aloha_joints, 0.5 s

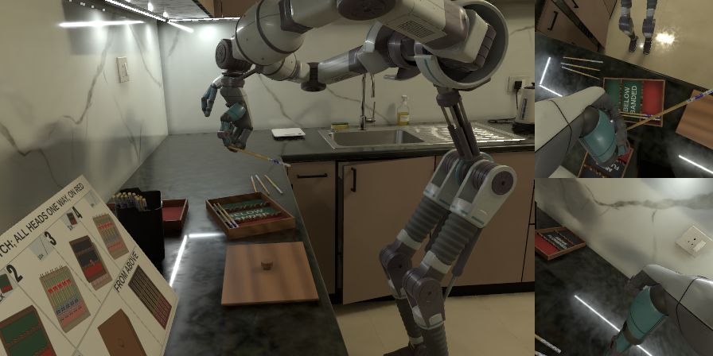R joints 74 65 -40 121 -124 82 -135, 676 -332 1067, 0 0 -100, 100 0 0, 119, tips 21 -14 152, 30 130 154, 6 130 154. L joints 134 35 -117 104 94 -72 -67, 724 165 1032, 51 50 -70, 45 54 71, 0, tips 25 -51 133, 28 -66 135, 9 -55 81. Torso joints 471. Base. Camera 814 1361 1284, -16 -95 -28, -98 18 -4
[2.345, 0.612, -2.050, 1.808, 1.638, -1.255, -1.167, 0.00, 0.025, -0.051, 0.133, 0.028, -0.066, 0.135, 0.009, -0.055, 0.081, 1.287, 1.141, -0.699, 2.110, -2.167, 1.436, -2.364, 1.00, 0.021, -0.014, 0.152, 0.030, 0.130, 0.154, 0.006, 0.130, 0.154, 0.471, 0.000, 0.000, 0.000]

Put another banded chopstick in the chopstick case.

[2.197, 0.522, -2.004, 1.658, 1.794, -1.276, -1.544, 0.00, 0.025, -0.053, 0.131, 0.028, -0.064, 0.134, 0.009, -0.055, 0.081, 1.289, 1.141, -0.698, 2.110, -2.165, 1.437, -2.364, 1.00, 0.021, -0.014, 0.152, 0.030, 0.130, 0.154, 0.006, 0.130, 0.155, 0.470, 0.000, 0.000, 0.000]
